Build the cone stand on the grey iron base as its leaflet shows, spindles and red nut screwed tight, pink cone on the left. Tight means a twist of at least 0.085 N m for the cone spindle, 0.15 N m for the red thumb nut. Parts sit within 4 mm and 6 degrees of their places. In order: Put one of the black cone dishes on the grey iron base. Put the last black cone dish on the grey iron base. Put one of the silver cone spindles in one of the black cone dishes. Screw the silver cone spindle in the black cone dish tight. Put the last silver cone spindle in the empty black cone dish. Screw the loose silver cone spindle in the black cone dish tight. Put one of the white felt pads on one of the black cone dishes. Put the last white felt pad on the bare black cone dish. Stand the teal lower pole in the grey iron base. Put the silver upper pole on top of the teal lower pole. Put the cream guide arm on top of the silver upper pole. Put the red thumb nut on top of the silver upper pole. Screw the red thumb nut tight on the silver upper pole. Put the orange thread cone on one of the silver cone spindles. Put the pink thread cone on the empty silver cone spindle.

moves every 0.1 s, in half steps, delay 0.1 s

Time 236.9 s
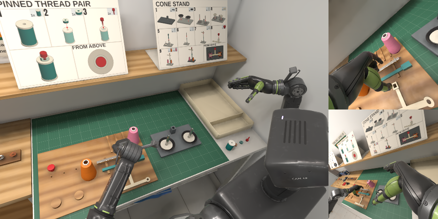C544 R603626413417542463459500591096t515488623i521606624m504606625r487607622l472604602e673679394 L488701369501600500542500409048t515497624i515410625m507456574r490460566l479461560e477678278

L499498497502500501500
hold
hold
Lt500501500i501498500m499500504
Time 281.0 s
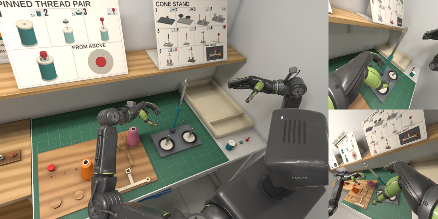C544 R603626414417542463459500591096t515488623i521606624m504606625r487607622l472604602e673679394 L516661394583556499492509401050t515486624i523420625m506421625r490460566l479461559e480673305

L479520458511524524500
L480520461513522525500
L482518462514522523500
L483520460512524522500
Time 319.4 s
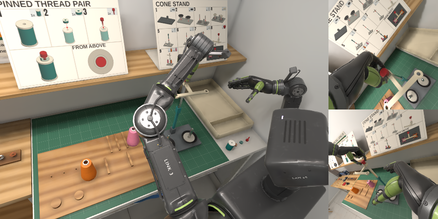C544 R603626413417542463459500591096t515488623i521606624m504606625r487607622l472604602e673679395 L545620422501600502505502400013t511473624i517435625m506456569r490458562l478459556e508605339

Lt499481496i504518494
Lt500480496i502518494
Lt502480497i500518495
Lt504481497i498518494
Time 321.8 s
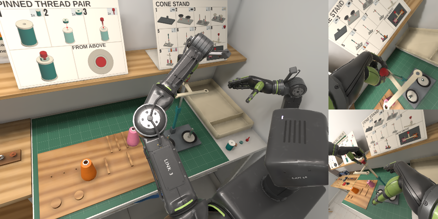C544 R603626413417542463459500591096t515488623i521606624m504606625r487607622l472604602e673679395 L545620422501600502505502400006t502468624i526439625m506456569r490458562l478459556e508605339

Lt498499500i503502499
Lt497502500i505498499
Lt497503500i504497500
Lt501505500i499495500
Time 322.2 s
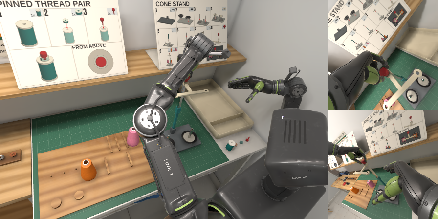C544 R603626413417542463459500591096t515488623i521606624m504606625r487607622l472604602e673679395 L545620422501600502505502400005t498468624i531440625m506456569r490458562l478459556e508605339

Lt508508500i492492500
Lt514509500i486492500
Lt515507500i486494500
Lt510499500i491502500
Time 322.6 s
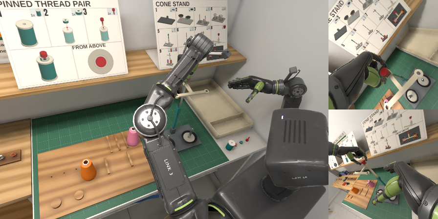C544 R603626413417542463459500591096t515488623i521606624m504606625r487607622l472604602e673679395 L545620422501600502505502400017t508476624i521431625m506456569r490458562l478459556e508605339

Lt505489498i497511498
Lt502482496i501518496
Lt498483496i502518495
Li503517495
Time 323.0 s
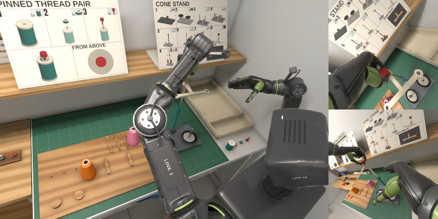C544 R603626413417542463459500591096t515488623i521606624m504606625r487607622l472604602e673679395 L545620422501600502505502400013t514474624i515434625m506456569r490458562l478459556e508605339

Lt498483496i504517495
Lt499482496i505517495
Lt499482496i504518495
Lt500481496i503518494
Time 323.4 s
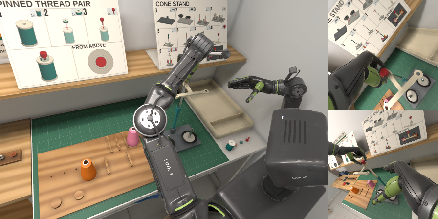C544 R603626413417542463459500591096t515488623i521606624m504606625r487607622l472604602e673679395 L545620422501600502505502400012t509472624i520435625m506456569r490458562l478459556e508605339

Lt501480496i502518494
Lt502480497i500518495
Lt504481497i498518494
Lt497498500i502503500
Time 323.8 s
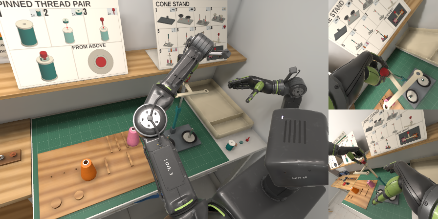C544 R603626413417542463459500591096t515488623i521606624m504606625r487607622l472604602e673679395 L545620422501600502505502400005t501468624i527439625m506456569r490458562l478459556e508605339

Lt497501500i504500500
Lt496502500i504498500
Lt499503501i502497500
Lt505507500i495493500
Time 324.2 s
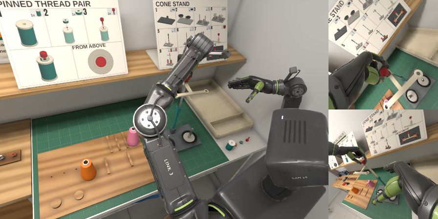C544 R603626413417542463459500591096t515488623i521606624m504606625r487607622l472604602e673679395 L545620422501600502505502400006t497469624i532439625m506456569r490458562l478459556e508605339

Lt512508500i488492500
Lt516507500i485493500
Lt512502500i489499500
Lt507494499i495507499
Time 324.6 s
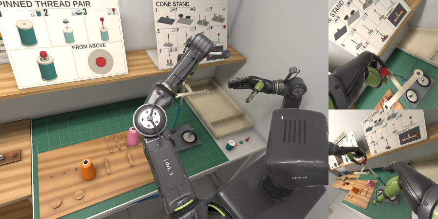C544 R603626413417542463459500591096t515488623i521606624m504606625r487607622l472604602e673679395 L545620422501600502505502400018t511477624i519430625m506456569r490458562l478459556e508605339

Lt503485497i500516497
Lt502482496i502518496
Lt498483496i502517495
Li503517495
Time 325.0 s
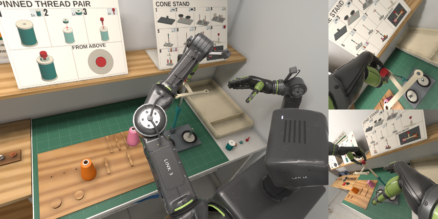C544 R603626413417542463459500591096t515488623i521606624m504606625r487607622l472604602e673679395 L545620422501600502505502400013t515473624i516435626m506456569r490458562l478459556e508605339

Lt497483495i504517494
Lt498482496i504518494
Lt499481496i504518494
Lt500480496i502518494
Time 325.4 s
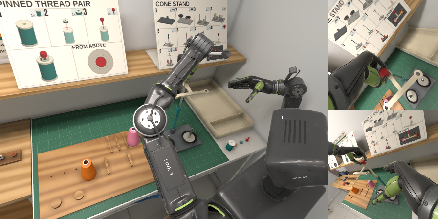C544 R603626414417542463459500591096t515488623i521606624m504606625r487607622l472604602e673679395 L545620422501600502505502400011t508472624i520436625m506456569r490458562l478459556e508605339

Lt502480497
Lt503481497i498518494
Lt505481497
Lt497499500i504502500
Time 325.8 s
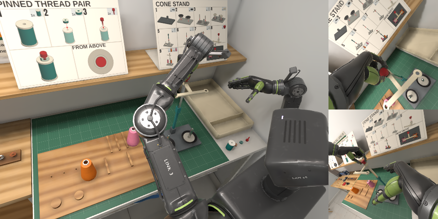C544 R603626413417542463459500591096t515488623i521606624m504606625r487607622l472604602e673679395 L545620422501600502505502400004t500467624i527440625m506456569r490458562l478459556e508605339

Lt496503500i505499500
Lt498504500i504497500
Lt503506500i499494500
Lt510508500i491492500
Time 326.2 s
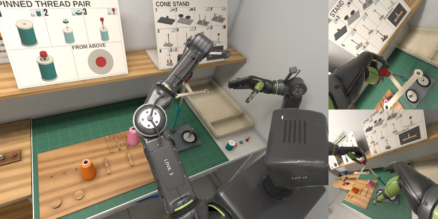C544 R603626413417542463459500591096t515488623i521606624m504606625r487607622l472604602e673679395 L545620422501600502505502400007t497469624i532438625m506456569r490458562l478459556e508605339

Lt515508500i485493500
Lt514505500i487497500
Lt509498499i493504499
Lt504488498i498512498
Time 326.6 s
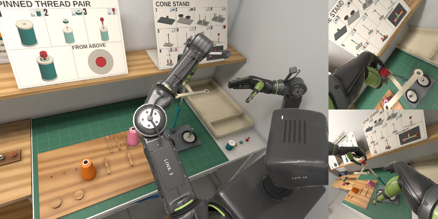C544 R603626413417542463459500591096t515488623i521606624m504606625r487607622l472604602e673679395 L545620422501600502505502400018t513477624i517431625m506456569r490458562l478459556e508605339

Lt502482497i501517496
Lt498483497i502517496
Lt498484496i503517495
Lt498484496i504517495
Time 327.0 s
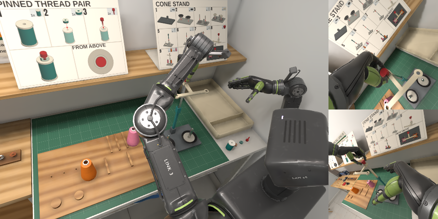C544 R603626413417542463459500591096t515488623i521606624m504606625r487607622l472604602e673679395 L545620422501600502505502400013t513473624i515434625m506456569r490458562l478459556e508605339

Lt498483495i504518494
Lt499482496i504518494
Lt500481496i503518494
Lt501480497i502518495
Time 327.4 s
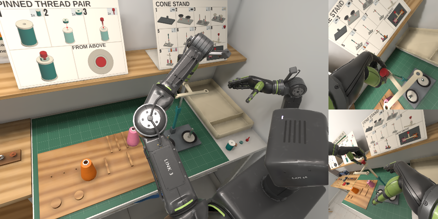C544 R603626413417542463459500591096t515488623i521606624m504606625r487607622l472604602e673679395 L545620422501600502505502400010t507472624i522436625m506456569r490458562l478459556e508605339

Lt503480497i500518494
Lt504481497i497518494
Lt497499500i502502500
Lt496502500i503500500
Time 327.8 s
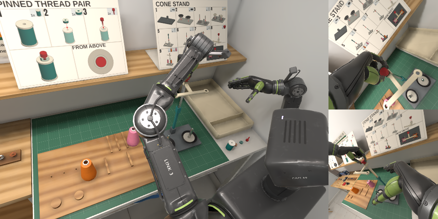C544 R603626413417542463459500591096t515488623i521606624m504606625r487607622l472604602e673679395 L545620422501600502505502400003t500466623i528440625m506456569r490458562l478459556e508605339

Lt497503501i505498500
Lt500505501i501496500
Lt507507500i494493500
Lt514508500i487492500
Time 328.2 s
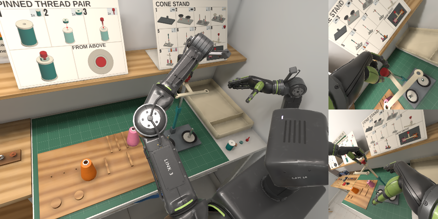C544 R603626414417542463459500591096t515488623i521606624m504606625r487607622l472604602e673679395 L545620422501600502505502400009t497471625i532437625m506456569r490458562l478459556e509605339

Lt515507500i485494500
Lt511501499i490500499
Lt506492498i496509498
Lt503484496i501516496
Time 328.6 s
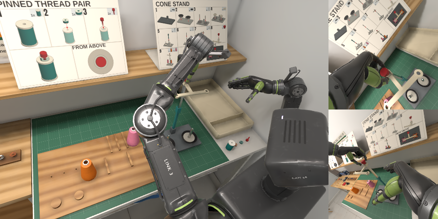C544 R603626413417542463459500591096t515488623i521606624m504606625r487607622l472604602e673679395 L545620422501600502505502400017t514476624i516432625m506456569r490458562l478459556e508605339

Lt502482496i502517496
Lt498483496i503517496
Lt497483496
Lt497483496i503517495
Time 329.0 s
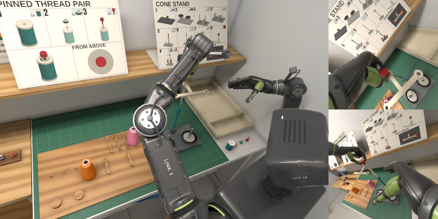C544 R603626413417542463459500591096t515488623i521606624m504606625r487607622l472604602e673679395 L545620422501600502505502400012t513473624i517435625m506456569r490458562l478459556e508605339

Lt498482496i503517494
Lt499481496i503518494
Lt500480496i503518494
Lt502480497i501518495
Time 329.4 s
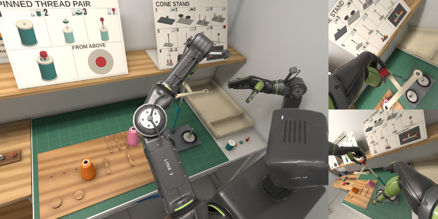C544 R603626413417542463459500591096t515488623i521606624m504606625r487607622l472604602e673679395 L545620422501600502505502400010t505471624i522437625m506456569r490458562l478459556e508605339

Lt504480497i499518495
hold
Lt497500500i504501500
Lt496503500i505498499
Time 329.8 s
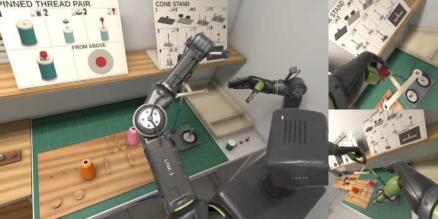C544 R603626413417542463459500591096t515488623i521606624m504606625r487607622l472604602e673679395 L545620422501600502505502400003t500466624i528441626m506456569r490458562l478459556e508605339

Lt498504500i503496499
Lt503507500i497493500
Lt511509500i490492500
Lt516508500i486493500
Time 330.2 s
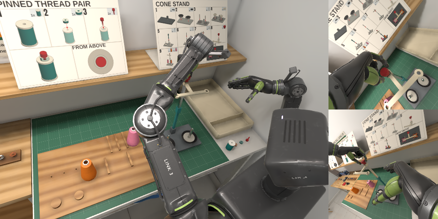C544 R603626414417542463459500591096t515488623i521606624m504606625r487607622l472604602e673679395 L545620422501600502505502400011t499472624i529436625m506456569r490458562l478459556e508606339

Lt513503500i488497500
Lt508495499i494505499
Lt504486498i499514498
Lt502482496i501518496
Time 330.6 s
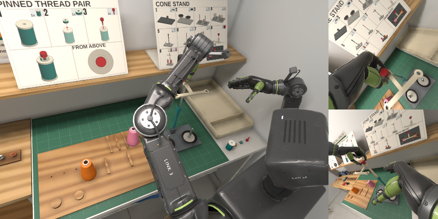C544 R603626413417542463459500591096t515488623i521606624m504606625r487607622l472604602e673679395 L545620422501600502505502400015t514475624i516433625m506456569r490458562l478459556e508605339

Lt498484496i502517496
Lt497484496i503517495
Lt497483496i504517495
Lt498482496i504517495
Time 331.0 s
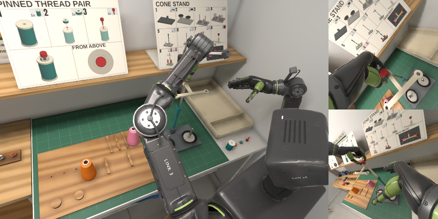C544 R603626413417542463459500591096t515488623i521606624m504606625r487607622l472604602e673679395 L545620422501600502505502400013t511473624i517435625m506456569r490458562l478459556e508605339

Lt499481496i504518494
Lt500480496
Lt502480496i501518494
Lt503480497i499518494
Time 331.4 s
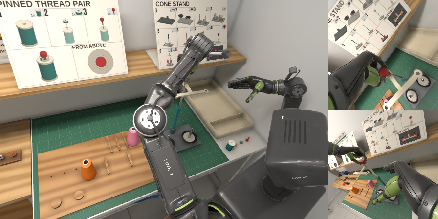C544 R603626413417542463459500591096t515488623i521606624m504606625r487607622l472604602e673679395 L545620422501600502505502400008t504470624i524437625m506456569r490458562l478459556e508605339

Li498518494
Lt497499500i503502500
Lt497503500i504498500
Lt498504501i504497500
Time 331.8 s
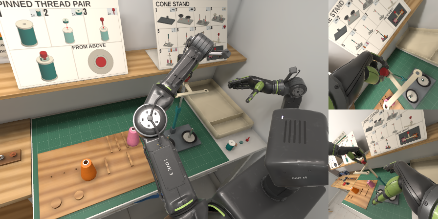C544 R603626413417542463459500591096t515488623i521606624m504606625r487607622l472604602e673679395 L545620422501600502505502400002t498466623i530441625m506456569r490458562l478459556e508605339

Lt502506501i500495500
Lt508508500i492492500
Lt514508500i486492500
Lt515506500i486494500
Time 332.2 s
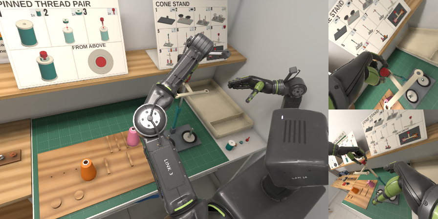C544 R603626414417542463459500591096t515488623i521606624m504606625r487607622l472604602e673679395 L545620422501600502505502400013t502473624i527434625m506456569r490458562l478459556e508605339

Lt510499500i491502500
Lt505490498i497511498
Lt502483496i501518496
Lt498483496i502518496
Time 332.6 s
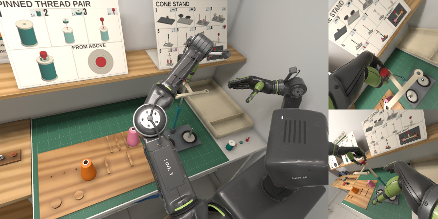C544 R603626413417542463459500591096t515488623i521606624m504606625r487607622l472604602e673679395 L545620422501600502505502400014t515474624i516434625m506456569r490458562l478459556e508605339

hold
Lt498483496i504517495
Lt498482495
Lt498481496i504518494
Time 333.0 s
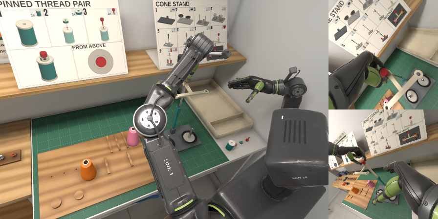C544 R603626413417542463459500591096t515488623i521606624m504606625r487607622l472604602e673679395 L545620422501600502505502400013t511473624i517435626m506456569r490458562l478459556e508605339

Lt499480496i503518494
Lt501480496i502518494
Lt503480497i501518495
Lt505481497i499518494
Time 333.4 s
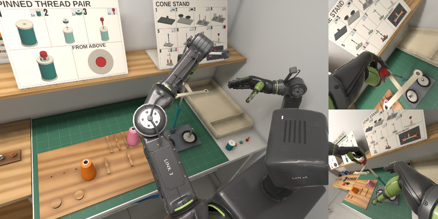C544 R603626413417542463459500591096t515488623i521606624m504606625r487607622l472604602e673679395 L545620422501600502505502400007t503469624i525438625m506456569r490458562l478459556e508605339

Lt498497501i504503500
Lt497501501i504499500
L499500497t496503500i503497500
Lt499504500i501496500
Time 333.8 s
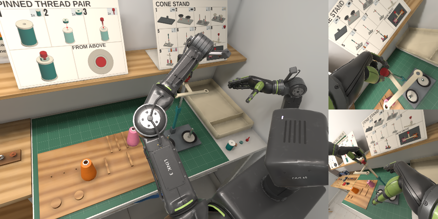C544 R603626413417542463459500591096t515488623i521606624m504606625r487607622l472604602e673679395 L545620422501600502505502400005t498468625i531440625m506456569r490458562l478459556e508605339

Lt505507500i495493500
Lt512509500i488492500
Lt516507500i485493500
Lt512502499i489499499
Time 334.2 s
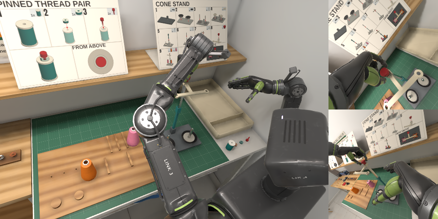C544 R603626414417542463459500591096t515488623i521606624m504606625r487607622l472604602e673679395 L545621423501600502505502400016t505475625i523432625m506456569r490458562l478459556e508606339

Lt507493498i495507498
Lt503485497i500515497
Lt502482496i502518496
Lt498484496
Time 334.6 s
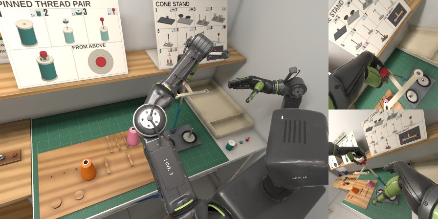C544 R603626413417542463459500591096t515488623i521606624m504606625r487607622l472604602e673679395 L545621423501600502505502400013t514473624i516434625m506456569r490458562l478459556e508606339

Lt497484496i503517495
Lt497483496i504517495
Lt498482496i504518495
Lt500481496i504518494
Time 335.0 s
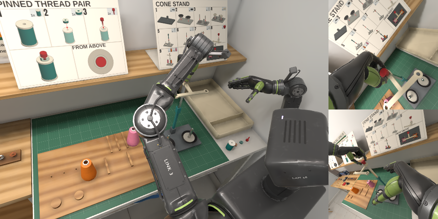C544 R603626413417542463459500591096t515488623i521606624m504606625r487607622l472604602e673679395 L545620423501600502505502400012t509473624i518435625m506456569r490458562l478459556e508606339

Lt501480496
Lt502480497i501518495
Lt503480497i499518495
hold
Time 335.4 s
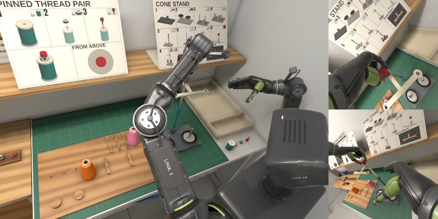C544 R603626413417542463459500591096t515488623i521606624m504606625r487607622l472604602e673679395 L545620422501600502505502400006t502469624i526439625m506456569r490458562l478459556e508606339

Lt497499500i503501499
Lt497503501i505498500
Lt498504501i504497500
Lt503506500i499494500
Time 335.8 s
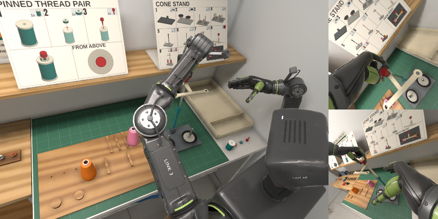C544 R603626413417542463459500591096t515488623i521606624m504606625r487607622l472604602e673679395 L545621423501600502505502400005t497468624i531440625m506456569r490458562l478459556e508606339

Lt510508500i491492500
Lt515508500i485492500
Lt513505500i486496500
Lt508497499i492504499
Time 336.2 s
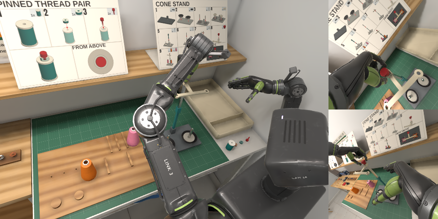C544 R603626413417542463459500591096t515488623i521606624m504606625r487607622l472604602e673679395 L545621423501600502505502400018t509477625i520431625m506456569r490458562l478459556e508606339

Lt504488497i498513497
Lt503482496i502518496
Lt499483496i503517496
Lt498483496
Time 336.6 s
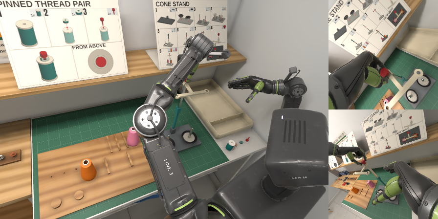C544 R603626413417542463459500591096t515488623i521606624m504606625r487607622l472604602e673679395 L545621423501600502505502400013t514474624i515435625m506456569r490458562l478459556e508606339

Lt497483496i503517495
Lt498482495i503517494
Lt499481496i504518494
Lt500480496i504518494
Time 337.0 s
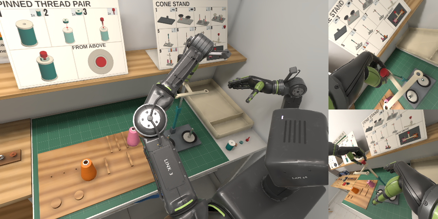C544 R603626413417542463459500591096t515488623i521606624m504606625r487607622l472604602e673679395 L545621423501600502505502400012t508473624i519436625m506456569r490458562l478459556e508606339

Lt501479497i502518495
Lt503480497i500518495
Lt505481497i497518494
Lt498498500i503502500
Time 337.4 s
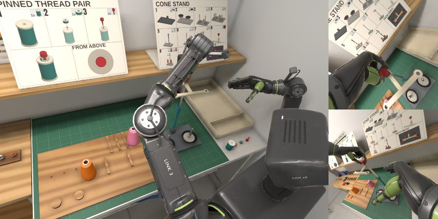C544 R603626413417542463459500591096t515488623i521606624m504606625r487607622l472604602e673679395 L545620422501600502505502400004t501467624i528440626m506456569r490458562l478459556e508606339

Lt497502500i504499500
Lt496503500i504498500
Lt500505500i500496499
Lt507508500i494493500
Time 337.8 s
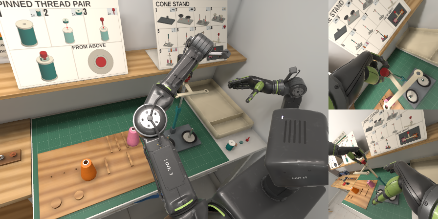C544 R603626413417542463459500591096t515488623i521606624m504606625r487607622l472604602e673679395 L545621423501600502505502400006t497469624i532439625m506456569r490458562l478459556e508606339

Lt514508500i487492500
Lt515507500i485494500
Lt511501500i490500500
Lt506491498i496509498
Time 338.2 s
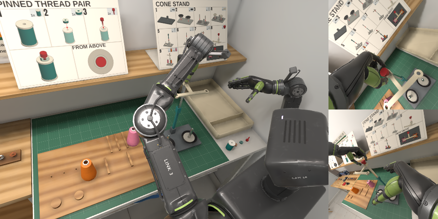C544 R603626413417542463459500591096t515488623i521606624m504606625r487607622l472604602e673679395 L545621423501600502505502400019t512477624i518431625m506456569r490458562l478459556e508606339

Lt503483497i501516497
Lt502482496i502517496
Lt498484496i503517495
Lt497484496
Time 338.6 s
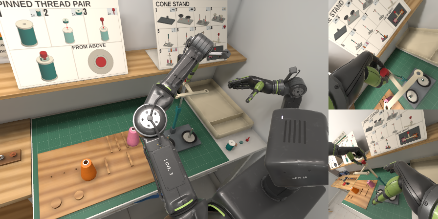C544 R603626413417542463459500591096t515488623i521606624m504606625r487607622l472604602e673679395 L545621423501600502505502400013t515473624i516434625m506456569r490458562l478459556e508606339

Lt497483496i504518495
Lt498482496i504518494
Lt499481496
Lt500480496i501518494
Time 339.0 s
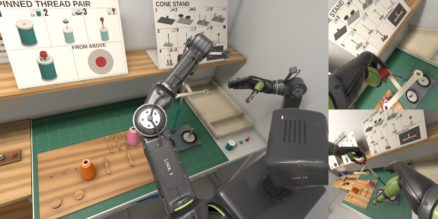C544 R603626413417542463459500591096t515488623i521606624m504606625r487607622l472604602e673679395 L545620423501600502505502400011t507472624i521436625m506456569r490458562l478459556e508606339

Lt502480497i500518495
Lt504480497i500518495
Li498518494
Lt497500500i504501499
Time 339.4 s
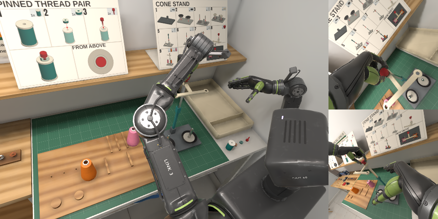C544 R603626413417542463459500591096t515488623i521606624m504606625r487607622l472604602e673679395 L545620422501600502505502400004t501467624i528440626m506456569r490458562l478459556e508606339

Lt496503501i505498500
Lt498505500i503496500
Lt504507500i497493500
Lt511508500i489492500
